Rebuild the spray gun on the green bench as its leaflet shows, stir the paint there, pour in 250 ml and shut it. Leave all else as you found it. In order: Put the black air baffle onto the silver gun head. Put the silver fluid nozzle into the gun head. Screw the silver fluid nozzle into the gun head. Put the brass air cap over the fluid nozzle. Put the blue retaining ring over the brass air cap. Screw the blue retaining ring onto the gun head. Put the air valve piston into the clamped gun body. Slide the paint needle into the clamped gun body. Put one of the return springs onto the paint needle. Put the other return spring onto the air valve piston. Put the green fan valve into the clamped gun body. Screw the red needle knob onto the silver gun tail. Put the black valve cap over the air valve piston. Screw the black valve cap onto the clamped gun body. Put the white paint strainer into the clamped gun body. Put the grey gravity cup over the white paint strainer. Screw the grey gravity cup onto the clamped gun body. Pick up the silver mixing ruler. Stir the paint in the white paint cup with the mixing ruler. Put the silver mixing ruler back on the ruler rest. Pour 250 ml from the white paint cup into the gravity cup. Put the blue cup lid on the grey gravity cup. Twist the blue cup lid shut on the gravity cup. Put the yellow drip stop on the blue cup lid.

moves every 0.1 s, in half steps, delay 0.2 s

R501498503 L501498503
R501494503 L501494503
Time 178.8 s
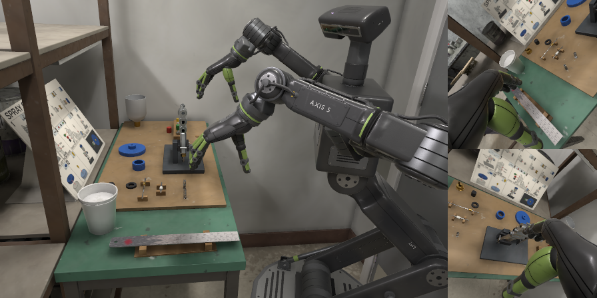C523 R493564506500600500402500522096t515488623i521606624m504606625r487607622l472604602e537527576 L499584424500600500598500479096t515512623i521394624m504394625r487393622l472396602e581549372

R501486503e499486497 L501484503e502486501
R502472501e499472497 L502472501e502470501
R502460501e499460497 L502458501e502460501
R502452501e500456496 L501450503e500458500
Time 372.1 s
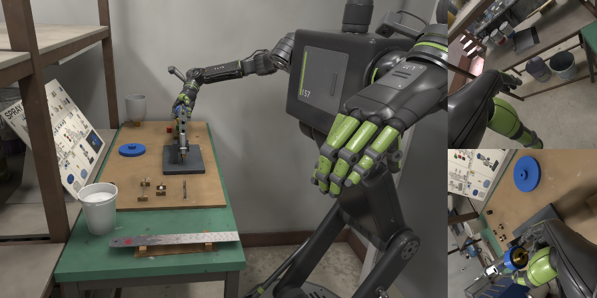C523 R460589544517499401449586491027t506517625i524575626m507544569r490542562l478541556e539550589 L541545346500600500592500539096t515512623i521394624m504394625r487393622l472396602e638511351

Rt506511499i496490498
Rt508511499i494490498
Rt508506501i494492499
Rt509505500i494493498
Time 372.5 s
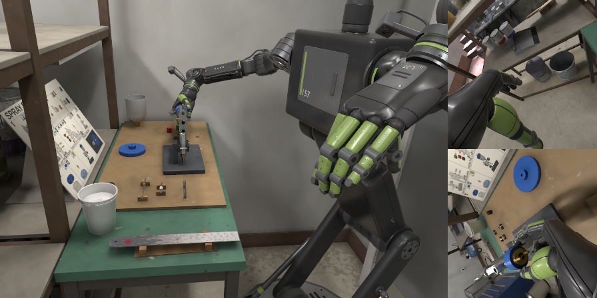C523 R460589544517499401449586491011t496528624i534565625m507544569r490542562l478541556e539550589 L541545346500600500592500539096t515512623i521394624m504394625r487393622l472396602e638511351

Rt511505500i493494498
Rt512505499i492494498
Rt513506499i491494498
Rt513507498i490493497
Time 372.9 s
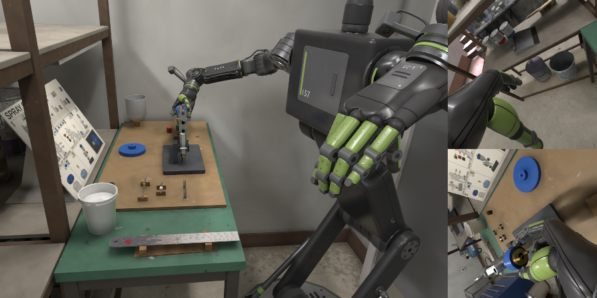C523 R460589544517499401449586491013t498527624i531566625m507544569r490542562l478541556e539550589 L541545346500600500592500539096t515512623i521394624m504394625r487393622l472396602e638511351

Rt513508498i491492498
Rt512510498i493491498
Rt509511498
Rt504499500i497501500
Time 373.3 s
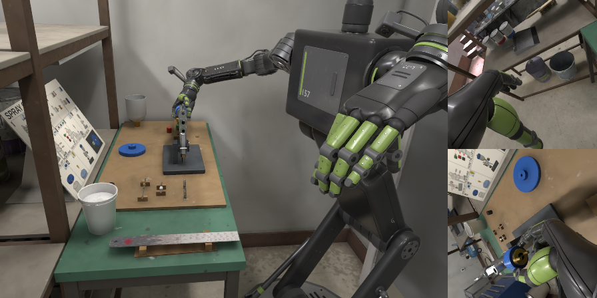C523 R460589544517499401449586491021t510521624i519571625m507544569r490542562l478541556e539550589 L541545346500600500592500539096t515512623i521394624m504394625r487393622l472396602e638511351

Rt502496500i499504500
Rt500496500
Rt493497500i506502500
Rt484502500i514498500
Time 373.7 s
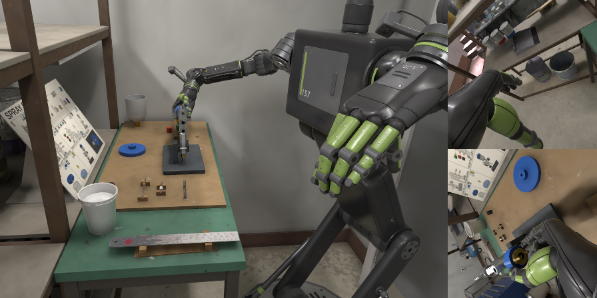C523 R460589544517499401449586491025t516519625i514574626m507544569r490542562l478541556e539550589 L541545346500600500592500539096t515512623i521394624m504394625r487393622l472396602e638511351

Rt480507500i519494500
Rt485509500i515491500
Rt494510499i506491499
Rt503511499i497490498
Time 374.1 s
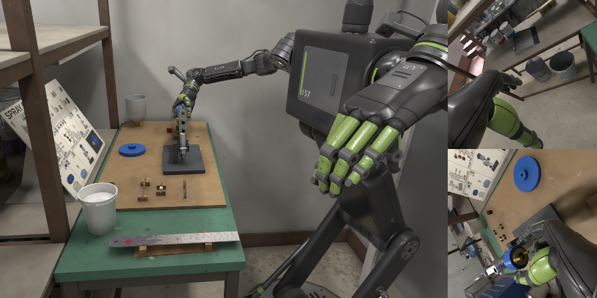C523 R460589544517499401449586491025t501519625i528573626m507544569r490542562l478541556e539550589 L541545346500600500592500539096t515512623i521394624m504394625r487393622l472396602e638511351

Rt508511500i494489498
Rt509507500i494492498
Rt510506500
Rt511505500i493493498
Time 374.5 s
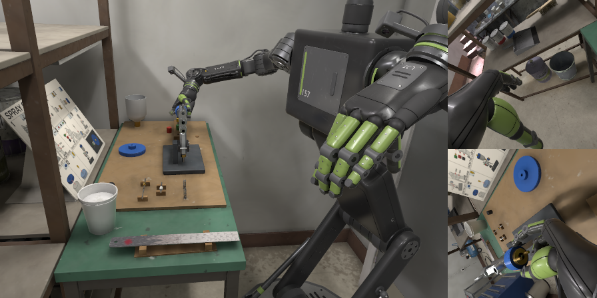C523 R460589544517499401449586491011t496528624i534565625m507544569r490542562l478541556e539550589 L541545346500600500592500539096t515512623i521394624m504394625r487393622l472396602e638511351

Rt512505500i492494498
Rt513506499i491494498
Rt513507498i490493497
Rt513508498i490492498
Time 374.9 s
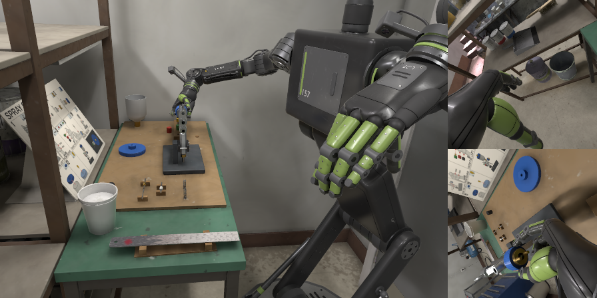C523 R460589544517499401449586491016t500525625i530567626m507544569r490542562l478541556e539550589 L541545346500600500592500539096t515512623i521394624m504394625r487393622l472396602e638511351

Rt513509498i492491498
hold
Rt505500500i497500500
Rt503497500i499503500
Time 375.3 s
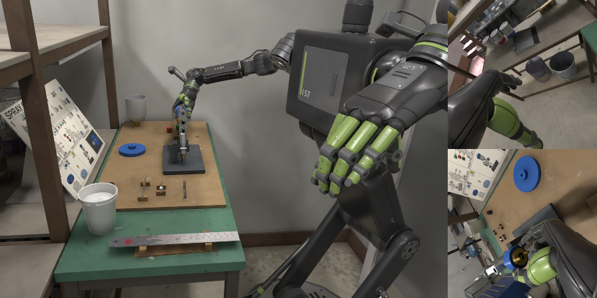C523 R460589544517499401449586491022t510521625i518572626m507544569r490542562l478541556e539550589 L541545346500600500592500539096t515512623i521394624m504394625r487393622l472396602e638511351

Rt502496500i499504500
Rt497497499i503502499
Rt488500500i511500500
Rt481505500i518495500
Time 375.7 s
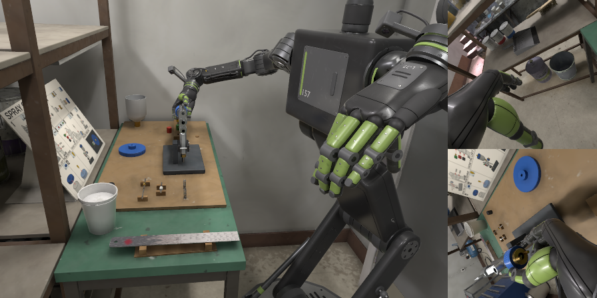C523 R460589544517499401449586491026t517518625i514575626m507544569r490542562l478541556e539550589 L541545346500600500592500539096t515512623i521394624m504394625r487393622l472396602e638511351

Rt481508500i517492500
Rt490509500i510491500
Rt500510500i500490499
Rt507512499i495489498
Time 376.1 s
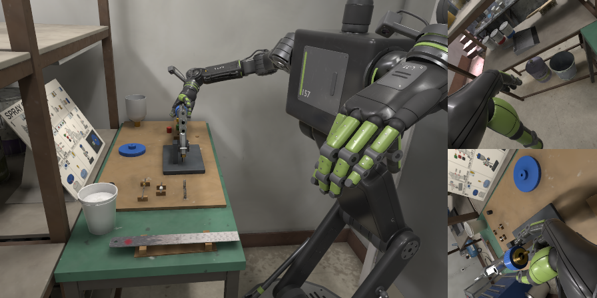C523 R460589544517499401449586491022t498521625i532571626m507544569r490542562l478541556e539550589 L541545346500600500592500539096t515512623i521394624m504394625r487393622l472396602e638511351

Rt508511499i494490497
Rt509507500i494492498
Rt509506500i493493498
Rt511505500i492494498
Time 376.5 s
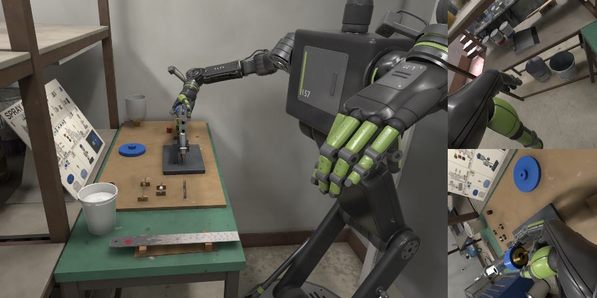C523 R460589544517499401449586491011t497528624i533564625m507544569r490542562l478541556e539550589 L541545346500600500592500539096t515512623i521394624m504394625r487393622l472396602e638511351

Rt512505499i491494498
Rt514506498i491494497
Rt514508498i491493497
Rt513509498i491491498
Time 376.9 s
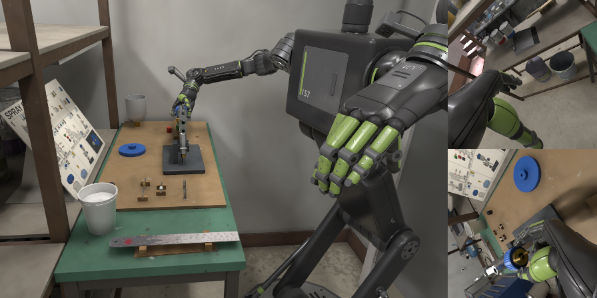C523 R460589544517499401449586491017t501524625i528568626m507544569r490542562l478541556e539550589 L541545346500600500592500539096t515512623i521394624m504394625r487393622l472396602e638511351

Rt511511498
Ri497489498
Rt503499500i498501500
Rt502496500i499504500
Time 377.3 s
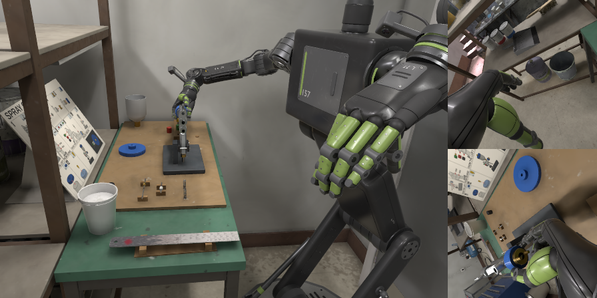C523 R460589544517499401449586491023t514520625i516572626m507544569r490542562l478541556e539550589 L541545346500600500592500539096t515512623i521394624m504394625r487393622l472396602e638511351

Rt499496500i500504500
R499498497t492498499i508501499
Rt483503499i515497499
Rt480508500i518493500
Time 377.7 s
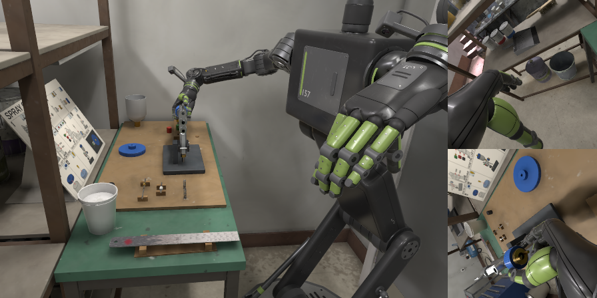C523 R460589544517499401449586491027t517518625i514575626m507544569r490542562l478541556e539550589 L541545346500600500592500539096t515512623i521394624m504394625r487393622l472396602e638511351

Rt486509500i513492500
Rt496510500i504491500
Rt505511500i497489499
Rt508511499i494489498
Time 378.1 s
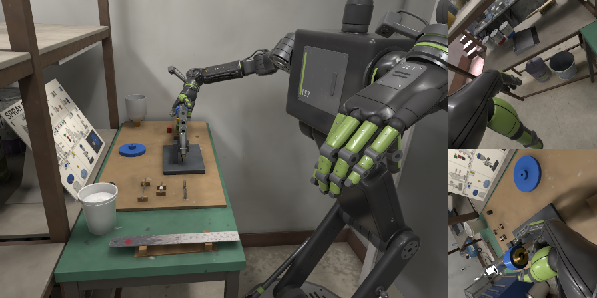C523 R460589544517499401449586491019t495522625i533570625m507544569r490542562l478541556e539550589 L541545346500600500592500539096t515512623i521394624m504394625r487393622l472396602e638511351

Rt509507500i495492498
Rt509506500i494493498
Rt510505500i493494498
Rt512505499i492494497
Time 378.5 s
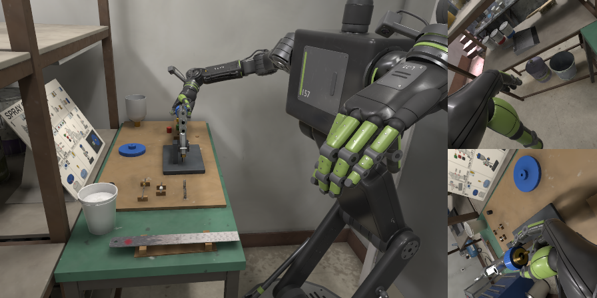C523 R460589544517499401449586491011t497528624i533565625m507544569r490542562l478541556e539550589 L541545346500600500592500539096t515512623i521394624m504394625r487393622l472396602e638511351

Rt513506498i491494497
Rt513507498i490493497
Rt513508498i490492498
Rt512509498i492491498
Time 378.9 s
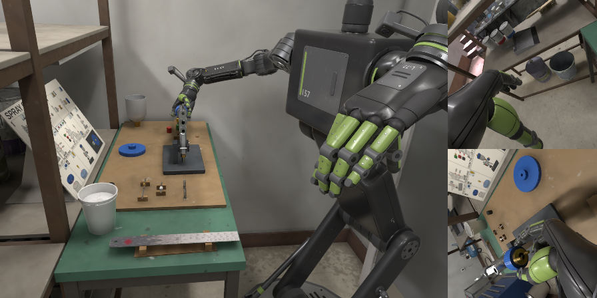C523 R460589544517499401449586491018t503524624i527569625m507544569r490542562l478541556e539550589 L541545346500600500592500539096t515512623i521394624m504394625r487393622l472396602e638511351

Rt510511498
Rt505500500i498500500
Rt502496500i499503500
Ri500504500
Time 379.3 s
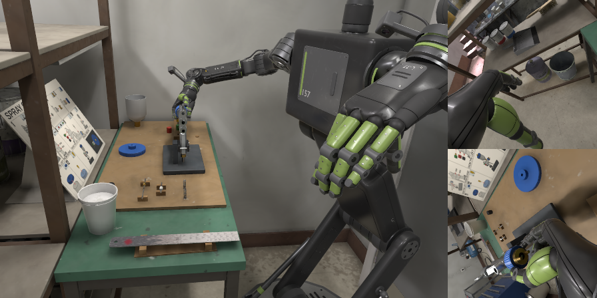C523 R460589544517499401449586491022t515521624i514572625m507544569r490542562l478541556e539550589 L541545346500600500592500539096t515512623i521394624m504394625r487393622l472396602e638511351

Rt495497500i505502500
Rt486501500i513499500
Rt480506500i518494500
Rt482509500i516492500
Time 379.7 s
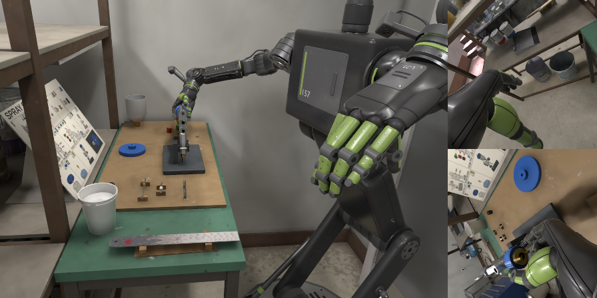C523 R460589544517499401449586491028t516517624i515576625m507544569r490542562l478541556e539550589 L541545346500600500592500539096t515512623i521394624m504394625r487393622l472396602e638511351

Rt492509500i508491500
Rt502510500i499490499
Rt508512500i494489498
Rt509508500i494492498
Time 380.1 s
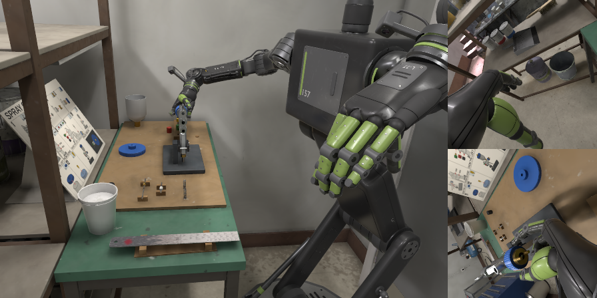C523 R460589544517499401449586491017t494524624i535568625m507544569r490542562l478541556e539550589 L541545346500600500592500539096t515512623i521394624m504394625r487393622l472396602e638511351

Rt509506500i494493498
Rt510505500i493493498
Rt511505499i492494497
Rt512506499i491494498
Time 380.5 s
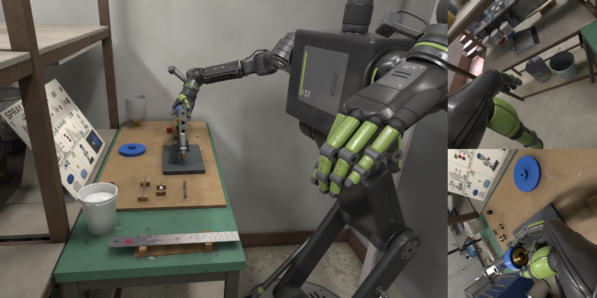C523 R460589544517499401449586491012t498527625i532565625m507544569r490542562l478541556e539550589 L541545346500600500592500539096t515512623i521394624m504394625r487393622l472396602e638511351

Rt513507498i491493497
Rt513508498i491492498
Rt513509498i492491498
Rt511510498
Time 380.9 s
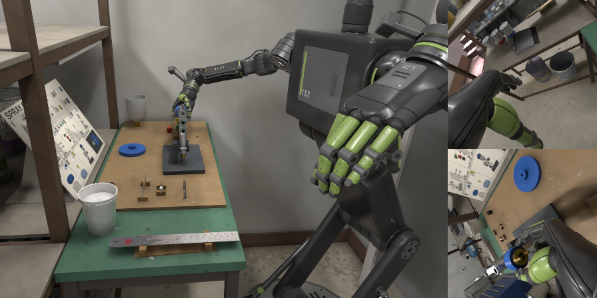C523 R460589544517499401449586491019t505522625i524570626m507544569r490542562l478541556e539550589 L541545346500600500592500539096t515512623i521394624m504394625r487393622l472396602e638511351

Rt506500500i496500500
Rt503498500i498502500
Rt502496500i499504500
Rt498497499i502503499
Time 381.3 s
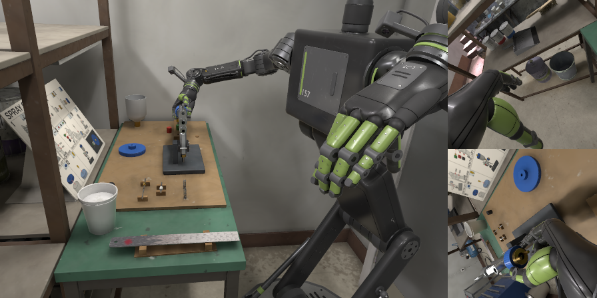C523 R460589544517499401449586491023t516520625i515572626m507544569r490542562l478541556e539550589 L541545346500600500592500539096t515512623i521394624m504394625r487393622l472396602e638511351

Rt489499500i509501500
Rt482504500i517496500
Rt480508500i518492500
Rt488509500i511491500
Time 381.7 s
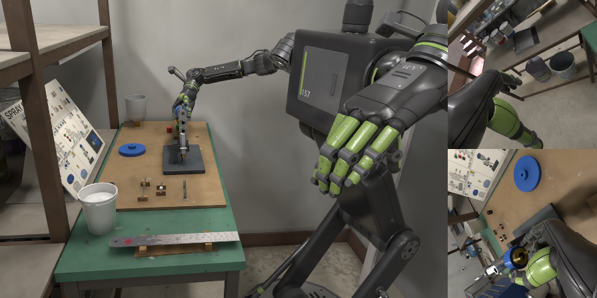C523 R460589544517499401449586491028t513517624i517576625m507544569r490542562l478541556e539550589 L541545346500600500592500539096t515512623i521394624m504394625r487393622l472396602e638511351

Rt498510500i502491499
Rt506512499i495489498
Rt508511499i494489497
Rt509507500i494492498
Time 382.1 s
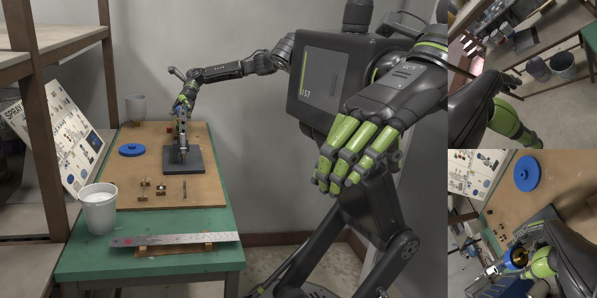C523 R460589544517499401449586491014t495526625i534566625m507544569r490542562l478541556e539550589 L541545346500600500592500539096t515512623i521394624m504394625r487393622l472396602e638511351

Rt510506500
Rt511505500i493493498
Rt512505499i492494498
Rt513506499i490494498
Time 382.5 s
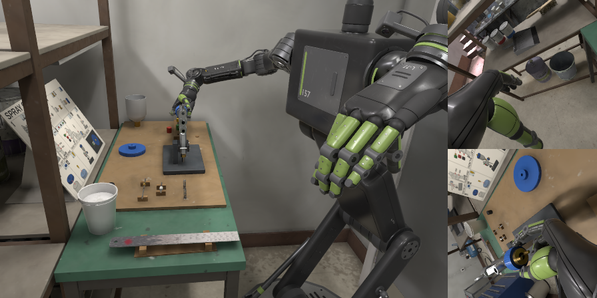C523 R460589544517499401449586491012t498527624i532565625m507544569r490542562l478541556e539550589 L541545346500600500592500539096t515512623i521394624m504394625r487393622l472396602e638511351

Rt514507498i490493497
Rt513509498i491492498
Rt511510498i493490498
Rt509511498
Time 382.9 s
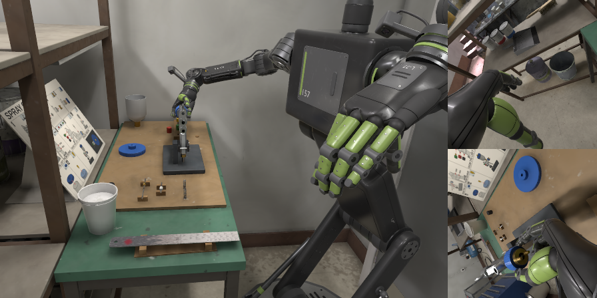C523 R460589544517499401449586491021t507521625i522571626m507544569r490542562l478541556e539550589 L541545346500600500592500539096t515512623i521394624m504394625r487393622l472396602e638511351

Rt504499500i497501500
Rt502496500i499504500
Rt500496499
Rt493498499i506502499
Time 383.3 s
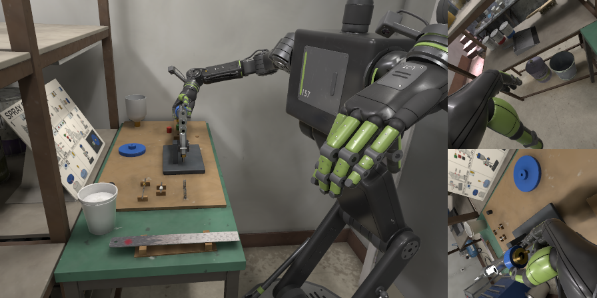C523 R460589544517499401449586491023t516520625i514573626m507544569r490542562l478541556e539550589 L541545346500600500592500539096t515512623i521394624m504394625r487393622l472396602e638511351

Rt485502500i515498500
Rt480507500i519493500
Rt485509500i515491500
Rt494510500i506491499
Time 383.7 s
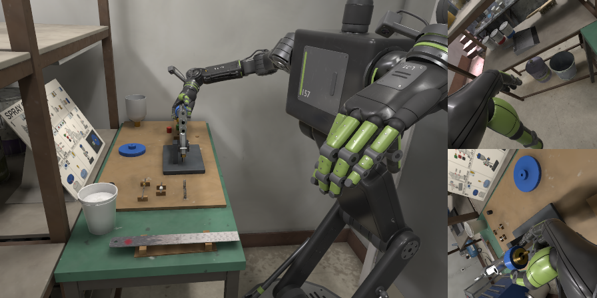C523 R460589544517499401449586491028t509517624i521576625m507544569r490542562l478541556e539550589 L541545346500600500592500539096t515512623i521394624m504394625r487393622l472396602e638511351

Rt503511500i498490499
Rt507511500i493489498
Rt509507500i494492498
Ri494493498
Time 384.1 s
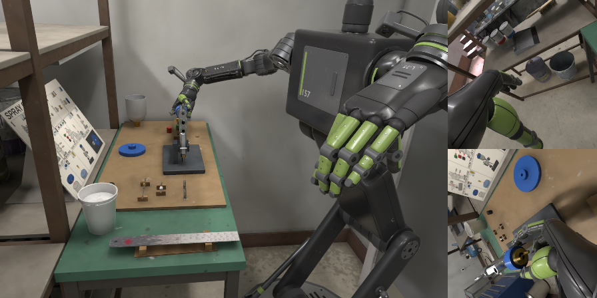C523 R460589544517499401449586491012t496527624i534565625m507544569r490542562l478541556e539550589 L541545346500600500592500539096t515512623i521394624m504394625r487393622l472396602e638511351

Rt510505500i493494498
Rt511505499i492494498
Rt512506499i491494498
Rt513507498i491493497
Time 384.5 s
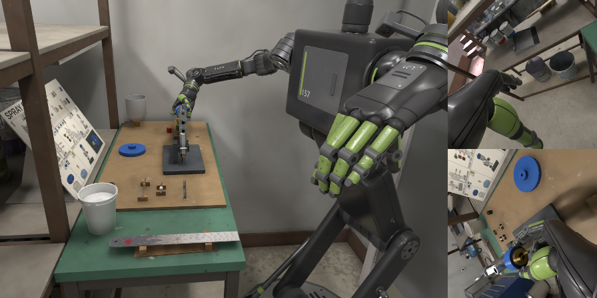C523 R460589544517499401449586491013t498527624i532565625m507544569r490542562l478541556e539550589 L541545346500600500592500539096t515512623i521394624m504394625r487393622l472396602e638511351

Rt513508498i491492497
Rt512510498i492491498
Rt510511498
Rt505500500i497500500
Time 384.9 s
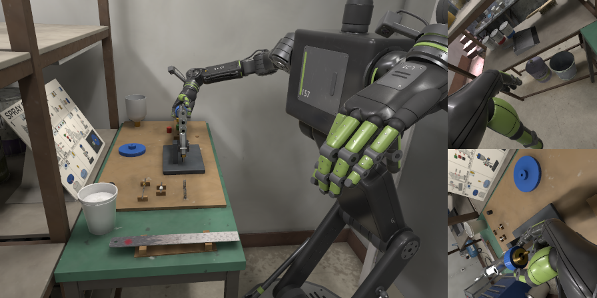C523 R460589544517499401449586491021t509521625i520571625m507544569r490542562l478541556e539550589 L541545346500600500592500539096t515512623i521394624m504394625r487393622l472396602e638511351

Rt503497500i499503500
Rt501496500i499504500
Rt496497499i503503499
Rt487500500i511500500
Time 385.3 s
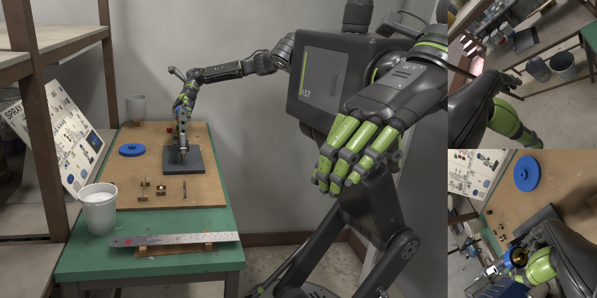C523 R460589544517499401449586491025t517519625i514573626m507544569r490542562l478541556e539550589 L541545346500600500592500539096t515512623i521394624m504394625r487393622l472396602e638511351

Rt481505500i518495500
Rt482508500i518492500
Rt490509499i509491499
Rt500510500i500490499
